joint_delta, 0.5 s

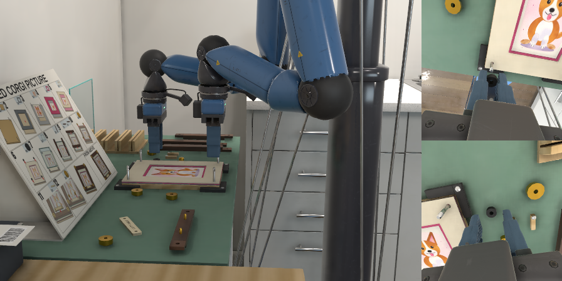R joints -14 -7 109 0 -102 14, 380 -140 43, 0 0 -100, 0 -100 0, 34. L joints -46 -27 133 0 -106 46, 208 81 92, 0 0 -100, 0 -100 0, 16. Torso joints 739. Base. Camera 123 1350 418, 7 -97 -23, -100 -7 0

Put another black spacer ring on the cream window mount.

R497497469500533503500 L497493458500548503493 B500500500
